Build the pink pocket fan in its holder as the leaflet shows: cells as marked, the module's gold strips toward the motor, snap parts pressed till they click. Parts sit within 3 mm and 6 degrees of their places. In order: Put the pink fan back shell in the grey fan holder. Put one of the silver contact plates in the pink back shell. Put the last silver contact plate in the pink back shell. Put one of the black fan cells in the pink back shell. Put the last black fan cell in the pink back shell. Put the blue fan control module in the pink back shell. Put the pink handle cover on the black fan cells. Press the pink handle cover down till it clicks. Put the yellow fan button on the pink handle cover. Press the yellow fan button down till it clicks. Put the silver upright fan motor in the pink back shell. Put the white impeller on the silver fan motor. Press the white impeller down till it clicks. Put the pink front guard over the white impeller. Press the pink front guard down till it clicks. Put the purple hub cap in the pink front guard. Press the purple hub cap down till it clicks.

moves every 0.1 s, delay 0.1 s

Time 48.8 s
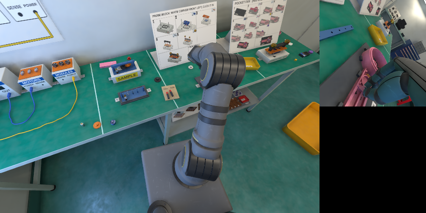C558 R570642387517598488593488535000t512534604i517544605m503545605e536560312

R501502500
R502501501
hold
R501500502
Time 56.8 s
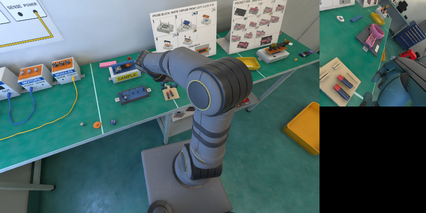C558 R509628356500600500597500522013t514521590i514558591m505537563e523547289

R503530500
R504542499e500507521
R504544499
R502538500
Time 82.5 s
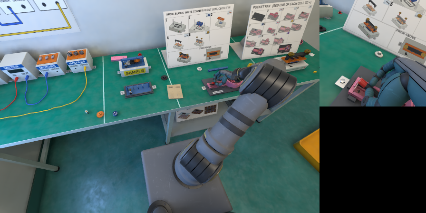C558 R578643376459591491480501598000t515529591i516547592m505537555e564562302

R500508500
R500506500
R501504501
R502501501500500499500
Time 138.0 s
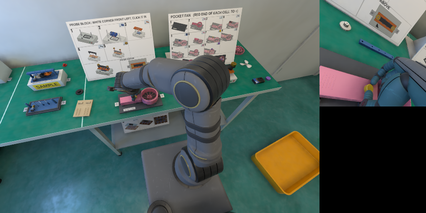C557 R468641357495599488527513595007t514524591i515552592m505537555e519548296

Ri499505500m500500505
Rm500500505
R501499500
R501495501m500500502
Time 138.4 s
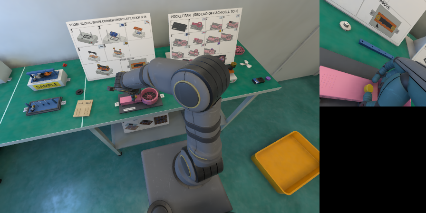C557 R468641357495599488527513595012t514522591i514557592m505537561e519548296

R501492501501500499500
R501492504503500498500m500500501
R501496506506500497500
R501499509508500497500
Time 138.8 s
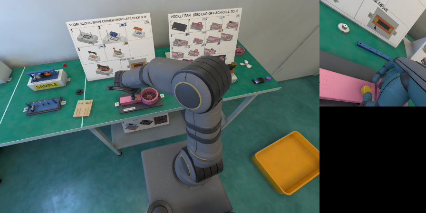C557 R469639357496599490527511596013t514522591i514557592m505537562e519548296

R501501508508500497500
R501503507507500498500
R501506505
R501509503
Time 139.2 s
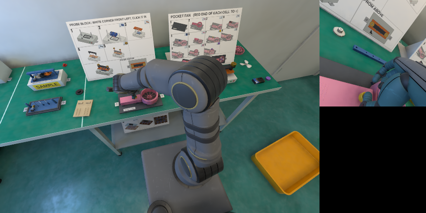C557 R469640360500600499527501596013t514522591i514557592m505537562e517549296

R501511501501500500500
R501512500
R502514501
R502513502
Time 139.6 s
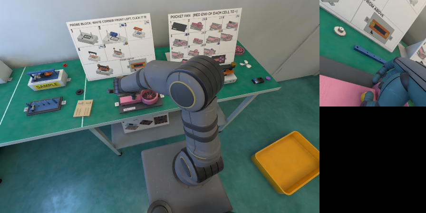C557 R471642358499600500527500596011t514523588i514557592m505537562e519550295

hold
R502506503t501498504
R503500503t501497505
R503490503
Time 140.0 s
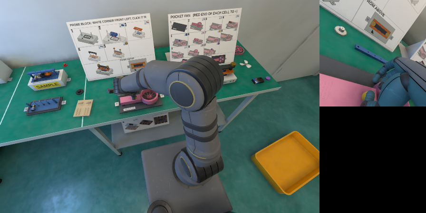C557 R470642358499600500527501596011t513523587i514557592m505537562e518550295

R503480501t501497505
R503469494
R505464488t500501500
R506469486
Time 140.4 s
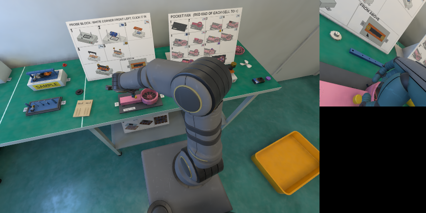C557 R469634359499600500527500596014t515520593i514557592m505537562e518547294

R505478489t500501498
R503489494
Rt500500499
hold
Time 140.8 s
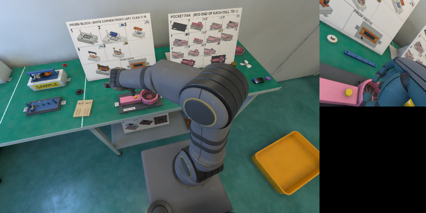C557 R473628353499600500527500596013t514521591i514557592m505537562e524546283

hold
Rt500500501i500501502
Rt500495507i499507508
Rt500484513i498519513
Rt501475512i499525510
Rt499473506i500522504
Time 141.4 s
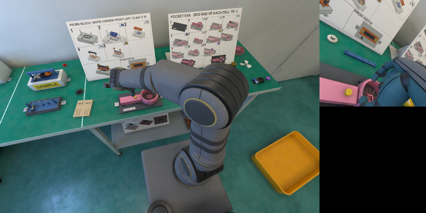C557 R471627356500600500527500596028t515513600i512570603m505537562e522545286

Ri501513500
Rt498491499i500506499
Rt499496499
Ri500501500
R500499500t499505501i500495501
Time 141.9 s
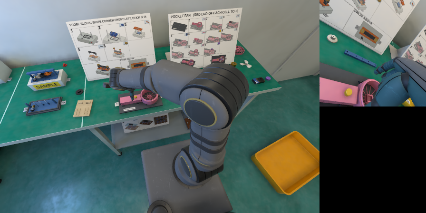C557 R471627356500600500527500596060t513490603i513588604m505537562e522545286

R495499498t500513501i500488501
R488499494t500517501i500488501
R475500486t500514501i500490500
R461500479500499500500t500513500i500491499
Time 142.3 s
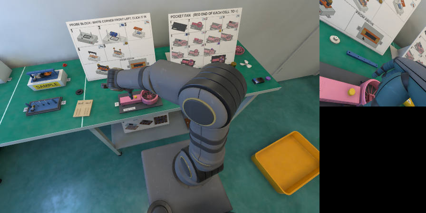C557 R468627355500600500527500596041t513503604i513577606m505537562e521545287

R450500472t500513500i500488500
R443500469500498500500t500512500i500488500
R441500467500498500500t500510500i500488500
R440500467500498500500t500508500
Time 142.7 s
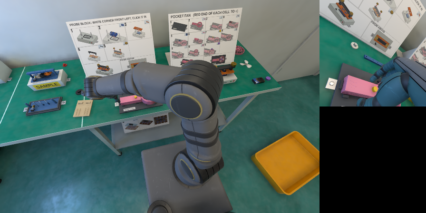C557 R451627345500600500526500597021t513517605i513564605m505537562e515547291

R440500466500498500500t500506499i501491499m500500499
R440500466t500499500i500499500m500500501
R442500467500498501500t500502500i500497500m500500501
R446500470t501517495i502484495m500500499
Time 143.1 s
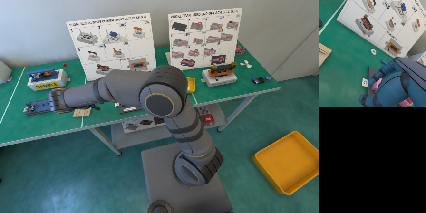C557 R430627333501600500524500597012t513522604i513557605m505537562e502554296

R457500476500498501500t500501500i500499500m500500499
R469500483m499500500
R483499491m500500501e487512501
R493499496t500496501
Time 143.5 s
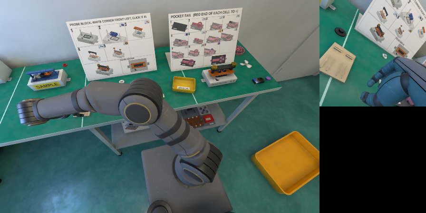C557 R416627325500600500522500597007t513525604i513554605m505537562e490563296

hold
hold
hold
hold
B500503500
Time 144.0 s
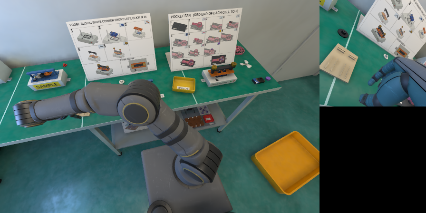C557 R414627324500600500522500598010t513523604i513556605m505537563e488564296

B501510500
B502519500
B503527500
B504536500
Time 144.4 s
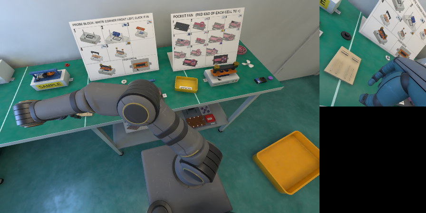C558 R413627322500600500523500597010t513523604i513556605m505537563e488564294

B505544500
B506551500
B507557500
B508562500
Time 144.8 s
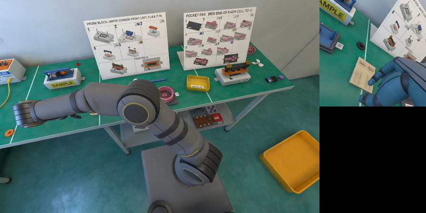C558 R411626322500600500523500597010t513523604i513556605m505537563e488564294

B508567500
B508570501
B508573501
B509574500
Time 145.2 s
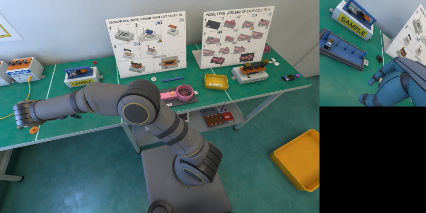C558 R411625319500600500522500598010t513523604i513556605m505537563e489562292

B509575500
B509574500
B508572500
B508569500
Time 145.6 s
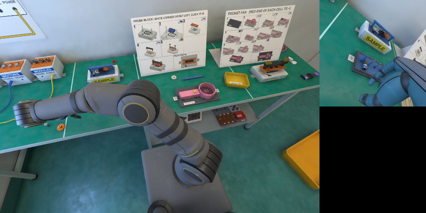C558 R410630320500600500522500597010t513523604i513556605m505537563e488568293

B507565500
B507560500
B506555500
B506548500
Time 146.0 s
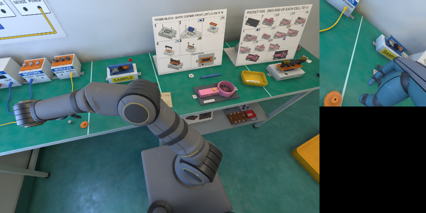C557 R411623326500600500523500597010t513523604i513556605m505537563e488560298

B505540500
B504532501
B502524500
B502516500
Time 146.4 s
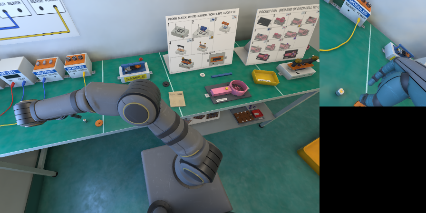C557 R416629323500600500524500597010t513523604i513556605m505537563e491566294

hold
hold
hold
hold
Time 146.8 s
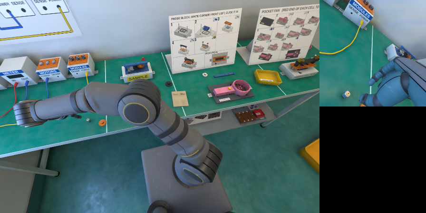C558 R416629324500600500522500597010t513523604i513556605m505537563e490566296

hold
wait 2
R500502501500502500500
R499505502500504500500
R498512503500509500500
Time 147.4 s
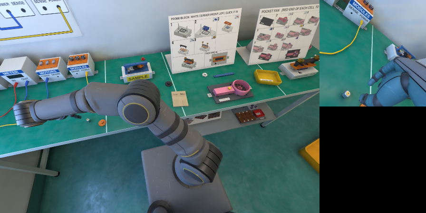C557 R415629324500600500523500597010t513523604i513556605m505537563e489566296

R497518504500512500500
R497526504500512500500
R498530504500509500500
R499531502
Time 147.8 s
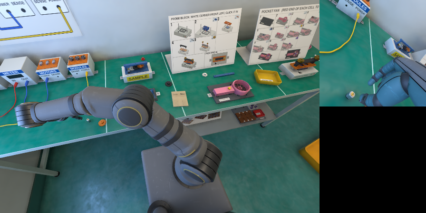C557 R414635325500600500534500594010t513523604i513556605m505537563e485572296

R500527502
R501521500
R501514500
R501507500
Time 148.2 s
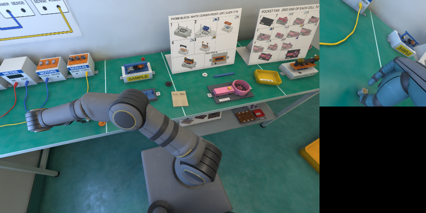C557 R414645325500600500538500592010t513523604i513556605m505537563e482576297

hold
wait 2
Rt500505500i500496500
hold
Rt500505500i500496500
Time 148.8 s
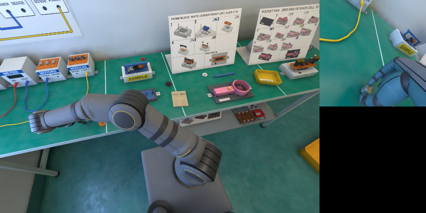C557 R414647325500600500538500593010t513524604i513555605m505537563e482576297

Rt500505500i500496500
Rt500504500i500496500
Rt500504500i500496500
Rt500502499i500498499
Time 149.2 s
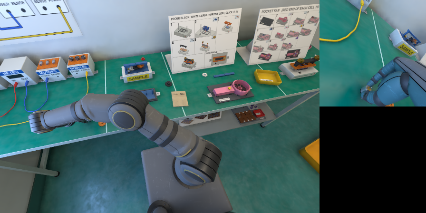C557 R414647325500600500538500593002t513529605i513551605m505537563e482576297

Rt500506498i501495498m500500498
R501498501t500507498i501494498m500500497
R501495501i501493498
R501488501m500500497
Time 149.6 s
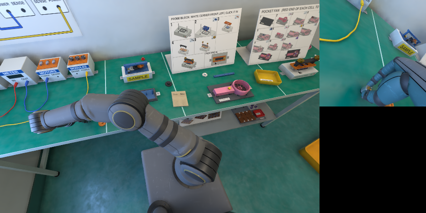C557 R414647325500600500538500593001t513530604i513550605m505537561e482576297

R501479500m500500497
R501470500t501507498
R501463500
R500463500i501494498m500500497
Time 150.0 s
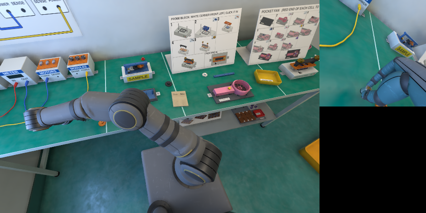C558 R414641325500600500538500593001t513530605i513549605m505537558e483574296

R500470500
R501480500
hold
R501496501
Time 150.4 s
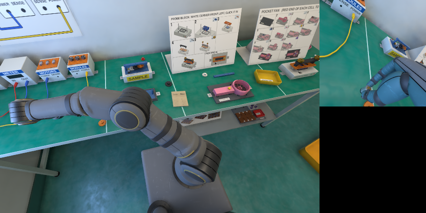C557 R414630325500600500538500593001t513530605i513549605m506537555e484572295

hold
hold
hold
B500499500
B500495500
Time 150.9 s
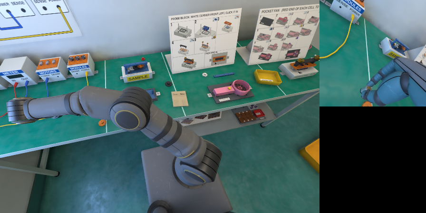C557 R414629325500600500538500593001t513530605i513549605m506537555e484571295

B500490500
B500484500
B500479500
B500473500
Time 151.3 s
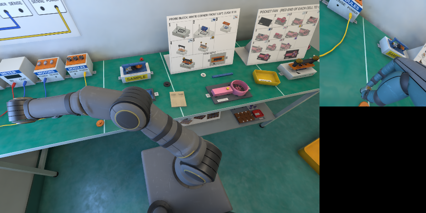C557 R414627326500600500539500592001t513530605i513549605m506537555e485569295

B500468500
B500462500
B500457500
B500453500
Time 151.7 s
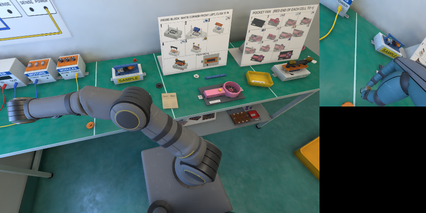C558 R415627325500600500539500592001t513530605i513549605m506537555e486569294

B499449500
B499444500
B500440500
B500436500
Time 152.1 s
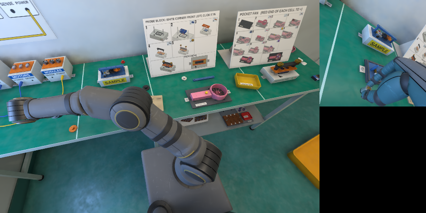C557 R416627325500600500539500592001t513530605i513549605m506537555e486569295

B500433501
B500430501
B500428500
B499426500
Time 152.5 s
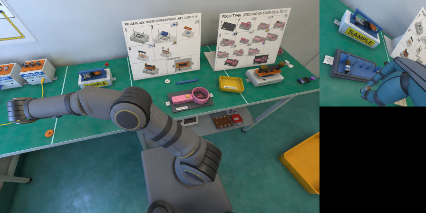C558 R416629324500600500539500592001t513530605i513549605m506537555e487572293

B499424500
B500422500
B500421500
B500421500
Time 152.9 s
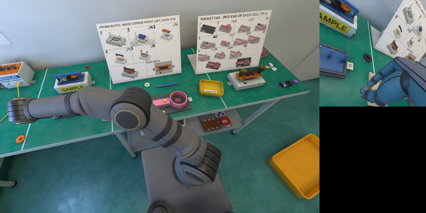C557 R417622327500600500538500593001t513530605i513549605m506537555e488565297

B499421500
B500421500
B500421500
B500422500
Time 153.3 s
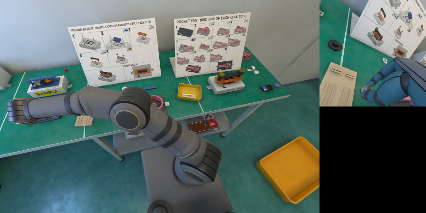C558 R417627324500600500538500592001t513530605i513549605m506537555e488570293

B499424501
B500426501
B500428500
B500431500
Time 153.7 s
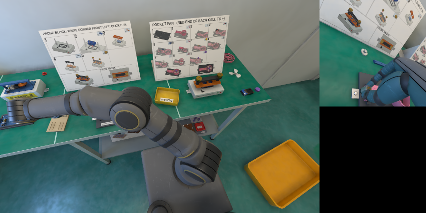C558 R419629326500600500538500593001t513530605i513549605m506537555e489571296

B499434500
B500437500
B500440500
B500445500
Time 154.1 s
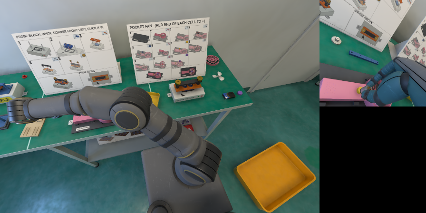C558 R417626321500600500538500592001t513530605i513549605m506537555e487569291

B499449500
B500454500
B500458500
B500463500
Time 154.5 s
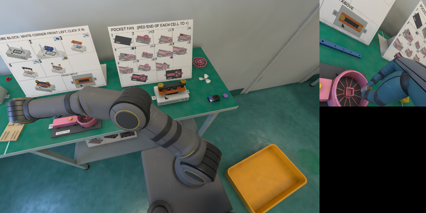C558 R414627323500600500537500593001t513530605i513549605m506537555e484570293

B500468500
B500474500
B500479500
B500485500
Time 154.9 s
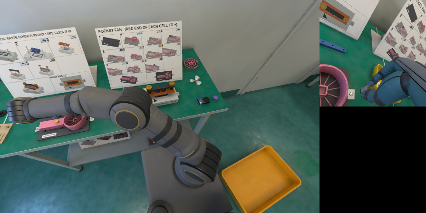C557 R413625325500600500539500592001t513530605i513549605m506537555e483567294

B500490500
hold
Rt502507497i501495498m500501499
hold
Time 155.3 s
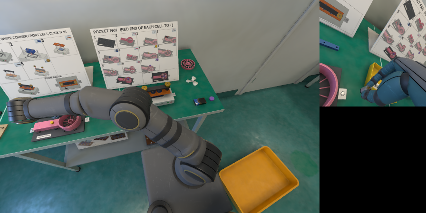C557 R416623321500600500537500593001t513530605i513549605m506537555e487565291

hold
hold
hold
hold
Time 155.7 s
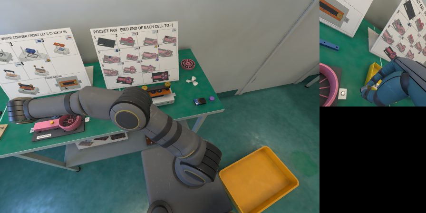C558 R413627323500600500538500592001t514531604i513550605m506538554e483570292

R497499500500496500500
R491499500500492500500
R481499498500484500500
R473499498500476500500
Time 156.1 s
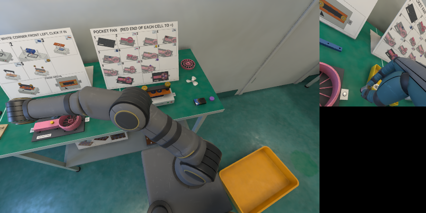C558 R411627323500600500533500594001t514531604i513550605m506538554e483570292

R466500497500469501500
R463501497500466501500
R465509497500469501500t500506499i501493499
R471518497500474501500
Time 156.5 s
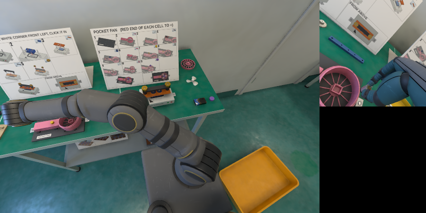C558 R399628322500600500498500600001t514531604i513550605m506538554e481572292

R482523498499483501500
R491521500
R498513501
hold
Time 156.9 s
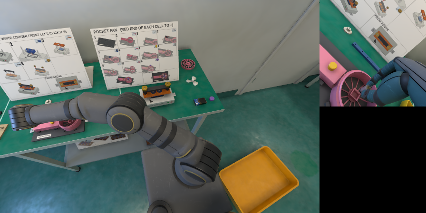C558 R393635321500600500479500598001t514530604i514550606m506538554e480575293

hold
hold
R501501500502500500500
R501504500504500500500
R502507499505501501500
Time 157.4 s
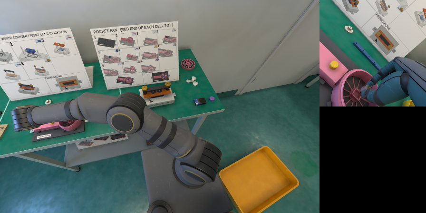C558 R393636321500600500479500598001t514530604i514550606m506538554e479576293

R502508500505501501500
R502509500
R501508500502500500500
R501508500
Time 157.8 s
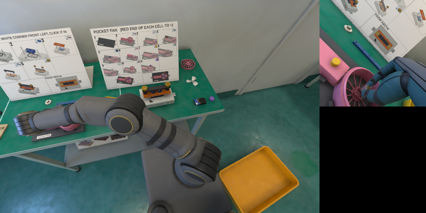C558 R393639321499600506480494598001t514530604i514550606m506538554e479576292

R501507500
R501506500
R500504501
R500502501
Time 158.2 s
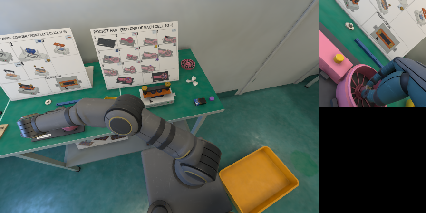C558 R393641321499600506480494598001t514530604i514550606m506538554e478576292

hold
hold
hold
Rt500503499i500496499
Rt500501500i500500501
